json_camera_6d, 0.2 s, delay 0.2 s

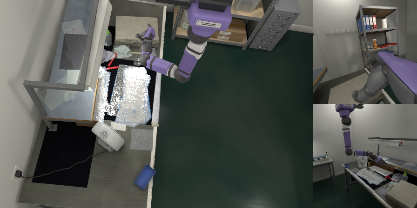R -89 -513 1906, -49 -41 77, 72 -69 10, 54, tips 15 -3 122, 15 97 120, 6 36 87, -9 32 78, -18 32 71. Camera 1783, 13 -45 -88
{"arm": {"position": [-0.089, -0.513, 1.906], "rotation": [-0.490, -0.600, -0.633, 0.720, -0.688, 0.095], "gripper": 0.054, "thumb": [0.015, -0.003, 0.122], "index": [0.015, 0.097, 0.120], "middle": [0.006, 0.036, 0.087], "ring": [-0.009, 0.032, 0.078], "little": [-0.018, 0.032, 0.071]}}

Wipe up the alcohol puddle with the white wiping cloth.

{"arm": {"position": [-0.126, -0.518, 1.927], "rotation": [-0.510, -0.590, -0.626, 0.577, -0.774, 0.260], "gripper": 0.042, "thumb": [0.015, 0.006, 0.122], "index": [0.015, 0.089, 0.122], "middle": [0.007, 0.036, 0.087], "ring": [-0.009, 0.032, 0.077], "little": [-0.018, 0.032, 0.072]}}
